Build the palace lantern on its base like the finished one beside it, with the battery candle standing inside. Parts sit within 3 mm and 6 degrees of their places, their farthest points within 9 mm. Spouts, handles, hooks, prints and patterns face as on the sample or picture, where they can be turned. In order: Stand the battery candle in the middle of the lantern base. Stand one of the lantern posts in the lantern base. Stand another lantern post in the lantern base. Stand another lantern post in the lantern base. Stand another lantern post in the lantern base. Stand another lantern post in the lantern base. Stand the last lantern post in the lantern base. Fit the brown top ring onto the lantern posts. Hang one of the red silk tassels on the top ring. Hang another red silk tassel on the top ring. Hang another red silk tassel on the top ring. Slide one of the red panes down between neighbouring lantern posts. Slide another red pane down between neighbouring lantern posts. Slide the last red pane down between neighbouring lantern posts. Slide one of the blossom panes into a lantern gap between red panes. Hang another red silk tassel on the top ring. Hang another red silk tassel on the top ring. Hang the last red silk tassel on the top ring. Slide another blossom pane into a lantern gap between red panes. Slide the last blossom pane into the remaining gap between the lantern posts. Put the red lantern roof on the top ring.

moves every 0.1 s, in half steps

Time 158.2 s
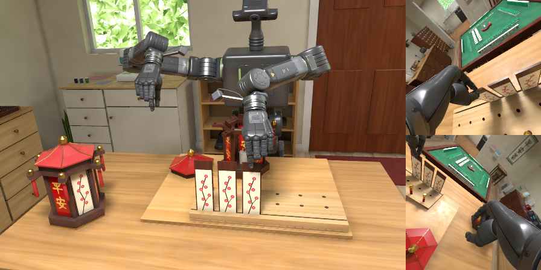C521 R454574513498600494480494402019t515523624i515571626m507543574r490540566l478539560e423549606 L525597443500600491507509599000t515462625i517448626m507457573r490460565l479461559e589548524

L500478494t501487495r500500497l501500497
L502456496t501486495i502513495m500500497r500500497l501500497
L504436506500502500500m500500497r500500497
L505426518500506500500m500500497r500500497l500500498
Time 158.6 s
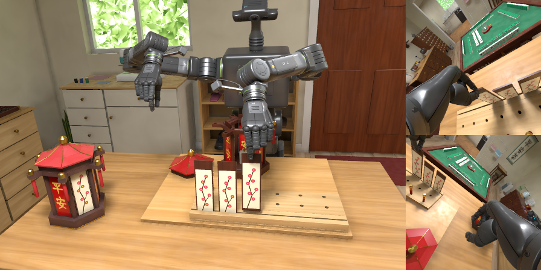C521 R454574513498600494480494402019t515523624i515571626m507543574r490540566l478539560e423549606 L525588443500600491508509599000t515461624i516448626m507456569r490460561l479461555e587546525

L514420541500516500500m500500497r500500497l500500498
L519420563500524502500
L524420577500528502500m500500497r500499497l500499498
L522422581500528500500
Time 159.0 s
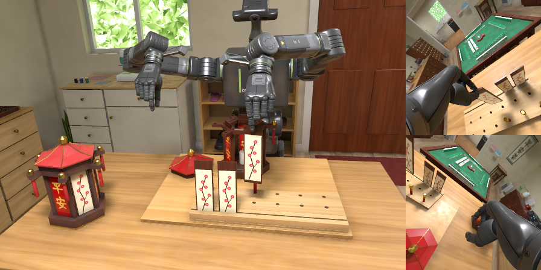C521 R455573513498600494480494402019t515523624i515571626m507543574r490540566l478539560e423549606 L529573455497600491524510597000t515461624i516448626m507456565r490460558l479460553e601535526

L520422583500528500500
L518424583502530500500t502487496m500499498r500499499l500499499e559458519
L520422583502530500500
L522422581502530500500
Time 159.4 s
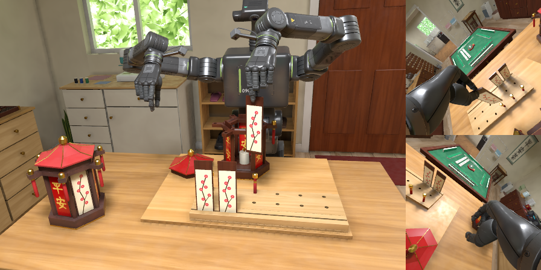C521 R454574513499600494480494402019t515523624i515571626m507543574r490540566l478539560e423549606 L532557472496600491543510590000t515461624i516448626m507455563r490459557l478459551e615526529

L524428583500530500500r499499499l500499499
L523436589500532500500
L525458597502534500500e557488519
L525476603502538500500e561494519
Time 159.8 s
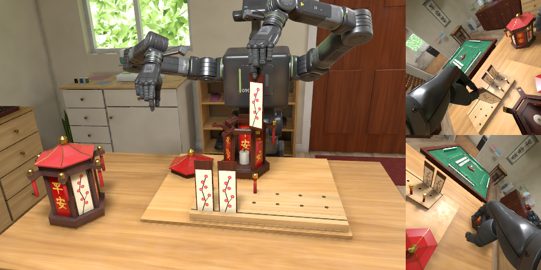C521 R454573513499600494480494402019t515523624i515571626m507543574r490540566l478539560e423549606 L536546490494600492562510578000t515461624i516448626m507455563r490458556l478458551e626522534

L526492606502538500500
L526496606502540500500
L526500606502538500500
L525502603502538500500e545512512
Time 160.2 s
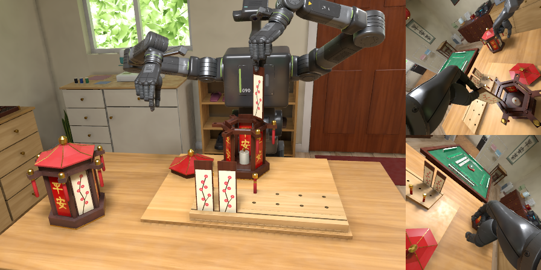C521 R454574513498600494480494402019t515523624i515571626m507543574r490540566l478539560e423549606 L541546512492600494581510558000t515461624i516448626m507455563r490458556l478458551e638524536

L523506593502534500500e537510512
L520510579500530500500
L511522549502518500500
L505526520
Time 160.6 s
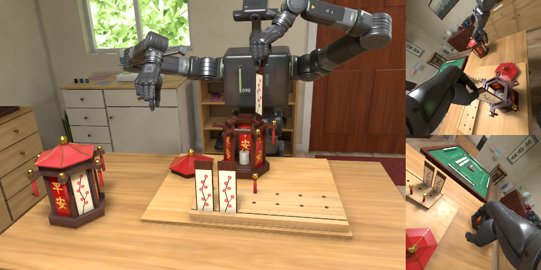C521 R455573513498600494480494402019t515523624i515571626m507543574r490540566l478539560e423549606 L544549525492600496589509544000t515461624i516448626m507455563r490458556l478458551e645527538

L502518504
hold
L502500500
hold
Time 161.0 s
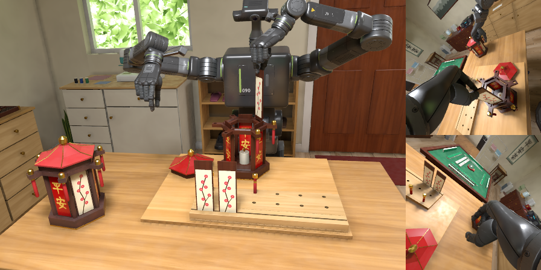C521 R454574513498600494480494402019t515523624i515571626m507543574r490540566l478539560e423549606 L544551525492600496589509544000t515461624i516448626m507455563r490458556l478458551e646528538

hold
hold
L504502502
L506506502
L506510502
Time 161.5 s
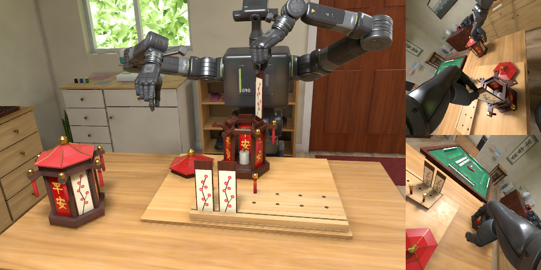C521 R454574513498600494480494402019t515523624i515571626m507543574r490540566l478539560e423549606 L544552525492600496589509544000t515461624i516448626m507455563r490458556l478458551e646528537

L504510502
L502512502498502500500
L502510502
L502506502
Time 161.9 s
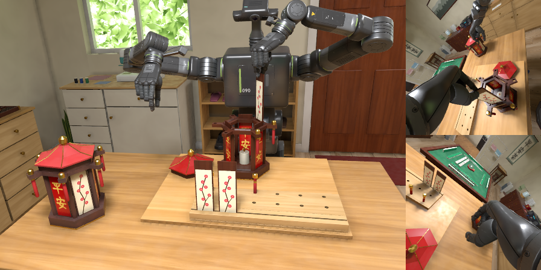C521 R454574513498600494480494402019t515523624i515571626m507543574r490540566l478539560e423549606 L545554525492600496590509543000t515461624i516448626m507455563r490458556l478458551e647530537

hold
hold
hold
L502516502
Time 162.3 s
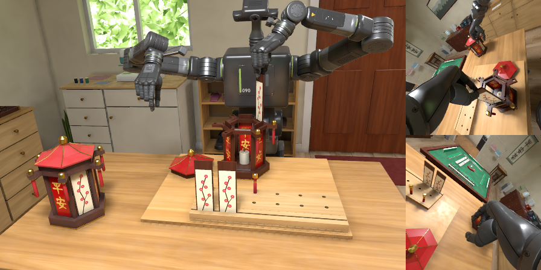C521 R454574513498600494480494402019t515523624i515571626m507543574r490540566l478539560e423549606 L545555525492600496590509543000t515461624i516448626m507455563r490458556l478458551e647530537

L502538502
L504562502e510522495
L504576502e510524495
L504588502e509532490
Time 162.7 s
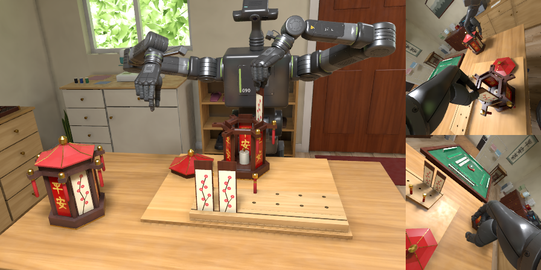C521 R454573513498600494480494402019t515523624i515571626m507543574r490540566l478539560e423549606 L545569525492600496590509543000t515461624i516448626m507455563r490458556l478458551e649534536

L502590502e507534488
L502588502e503534488
L502580502
L502562502
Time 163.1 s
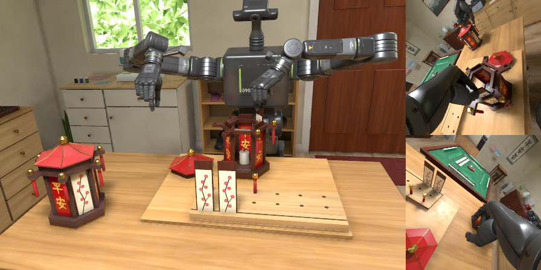C521 R454574513498600494480494402019t515523624i515571626m507543574r490540566l478539560e423549606 L544586525492600496590509543000t515461624i516448626m507455563r490458556l478458551e650541533

L502542502
L502520502
hold
Lt503486495r500499500
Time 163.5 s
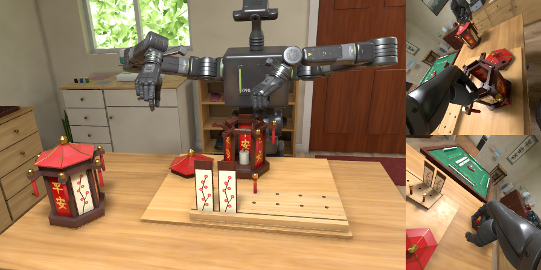C521 R454574513498600494480494402019t515523624i515571626m507543574r490540566l478539560e423549606 L544591525492600496590509543000t515461624i516448626m507455563r490458556l478458551e650544532

hold
L502498500
L502502500
L502508502
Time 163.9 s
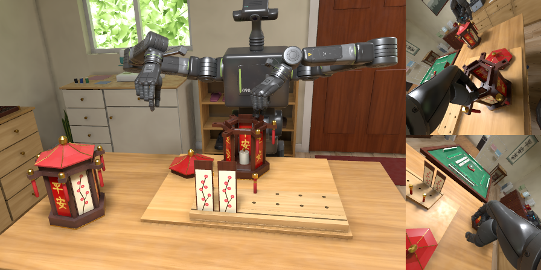C521 R454574513498600494480494402019t515523624i515571626m507543574r490540566l478539560e423549606 L544591525492600496590509543000t515461624i516448626m507455563r490457556l478458551e650544532

L502510502
L502510502
L502506502
hold
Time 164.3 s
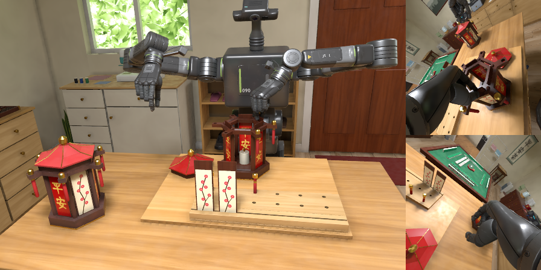C521 R454574513498600494480494402019t515523624i515571626m507543574r490540566l478539560e423549606 L544593525492600496590509543000t515461624i516448626m507455563r490457556l478458551e650545532

hold
hold
R517506491i500499499 L502500502t501493498i501507498
R533518478 Lt499500500i500501500
R552532461i500499500 Lt500501500i500499500
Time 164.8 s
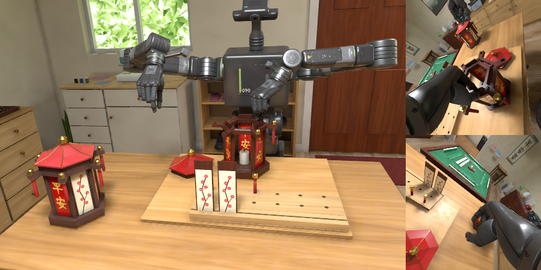C521 R457575511498600494480494402019t515523624i515570625m507543574r490540566l478539560e424549603 L544593525492600496590509543000t515462625i516447626m507455563r490457556l478458551e649545532

R565542449 Lt501501500i500499500
R573548442 L504496500t501502500i500498500
R575550440 L504490502t500502500i499496500
R577548440 L504474502t500508499i498486499m500501504r500500503l500502503
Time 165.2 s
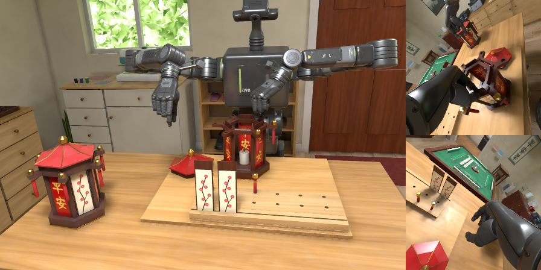C521 R471585499498600494480494402019t515523624i515570626m507543574r490540566l478539560e429548589 L544593525492600496590509543000t515465625i516447626m507455563r490457556l478458551e650545532

R577548440e546500422 L506456500500498500500t500513499i498478497m500500506r500501504l500501503
R577548442e550502425 L529446484500488500500t500511500i499482498m500501504r500502507l501502506e523478521
R577550442 L554448467500478500500t500505500i500492500m499500506l501500504e540484532
R575548442 L577460450502470500500t500501500i500500501m499500505r500499503l500500503e556494541
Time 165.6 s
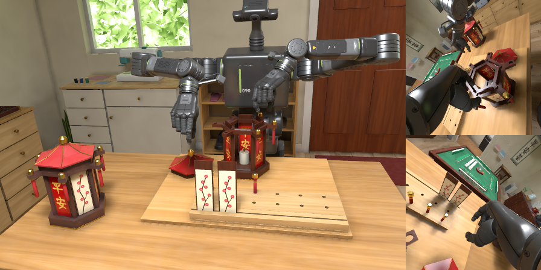C521 R486596486498600494480494402019t515523624i515570626m507543574r490540566l478539560e440549573 L550583521492600495586509550020t515477624i515427625m506457569r490459563l478460556e654541536

R573552442 L589474445502464500500i500503501m500500505r500500502l500500502
R559560453 L593480439502462498500m500500502r500500502
R540566470 L591480441500462498500m500500501
R517560487 L589480441500462498500r500501501l501500501
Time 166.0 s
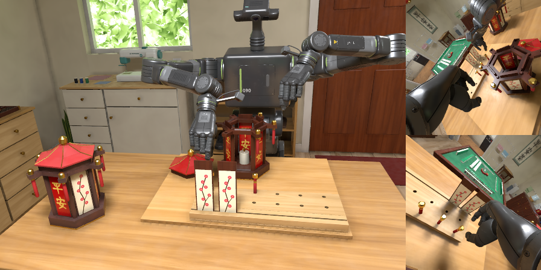C521 R499608476498600495480494402019t515523624i515570626m507543574r490540566l478539560e450554561 L568579509494600495571508570019t515477624i515429626m506457574r490459565l478460558e665544544

R504544498 L589480441500462498500r500501501
R498522502 L591478441500462498500l500501501e530508532
L591478441500462498500l500501501e526504529
L589480441500464498500m500500501e523504525
